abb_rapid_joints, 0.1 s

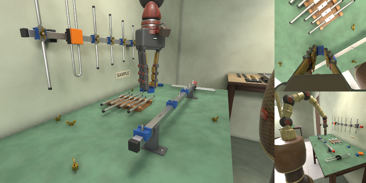R joints -17 17 40 81 1 41 54, 599 175 139, 1 1 -100, -61 -79 -2, 25. Torso joints 266. Base. Camera 427 668 246, 39 -88 -26, -92 -40 0
MoveAbsJ [-16.7,17.2,39.9,80.6,0.9,41.1,54.0], vmax, fine, tool0;
g_MoveTo 25.4;
Set_torso [266.0];
Set_base [0.0,0.0,0.0];

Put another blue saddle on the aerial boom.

MoveAbsJ [-13.0,10.2,43.0,88.7,0.2,37.4,35.3], vmax, fine, tool0;
g_MoveTo 20.5;
Set_base [0.2,0.2,0.0];
